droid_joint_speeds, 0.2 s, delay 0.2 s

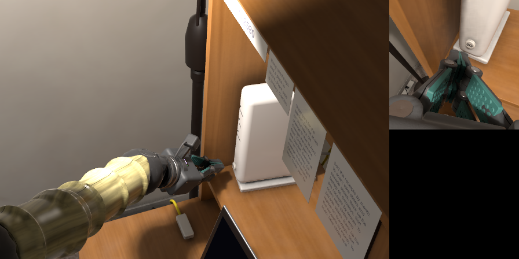R joints 121 -3 61 109 35 23 114, 595 414 48, 32 73 -60, 81 -54 -23, 0. Torso joints 519. Camera 907 -403 1103, -27 63 -73, 91 42 3

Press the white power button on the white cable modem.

[0.20, 0.23, 0.05, 0.33, 0.08, 0.05, 0.01, 1.00, 0.002]
